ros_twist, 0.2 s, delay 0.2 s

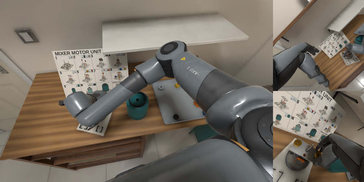R 489 45 1026, 0 0 -100, 81 -58 0, 34, tips 16 22 124, 26 72 125, 6 72 124, -13 40 65. L 390 329 1486, 0 1 -100, -94 34 0, 96, tips 17 13 122, 29 -106 123, 6 -107 125, -18 -107 121. Base. Head -20 54. Camera 119 -24 1590, 56 -20 -80, -34 -94 0

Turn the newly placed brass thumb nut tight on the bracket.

right_twist: {linear: {x: -0.004, y: 0.000, z: 0.000}, angular: {x: -0.03, y: 0.00, z: 1.96}}
right_gripper: {position: 0.021}
right_thumb: {thumb_x: 0.000, thumb_y: -0.015, thumb_z: 0.001}
right_index: {index_x: -0.001, index_y: -0.015, index_z: 0.000}
right_middle: {middle_x: 0.000, middle_y: -0.021, middle_z: 0.000}
right_ring: {ring_x: 0.000, ring_y: 0.000, ring_z: 0.000}
left_twist: {linear: {x: 0.000, y: 0.000, z: 0.000}, angular: {x: 0.00, y: 0.00, z: 0.00}}
left_gripper: {position: 0.096}
left_thumb: {thumb_x: 0.000, thumb_y: 0.000, thumb_z: 0.000}
left_index: {index_x: 0.000, index_y: 0.000, index_z: 0.000}
left_middle: {middle_x: 0.000, middle_y: 0.000, middle_z: 0.000}
left_ring: {ring_x: 0.000, ring_y: 0.000, ring_z: 0.000}
cmd_vel: {linear: {x: 0.000, y: 0.000}, angular: {z: 0.00}}
head: {pan: 0.00, tilt: 0.00}
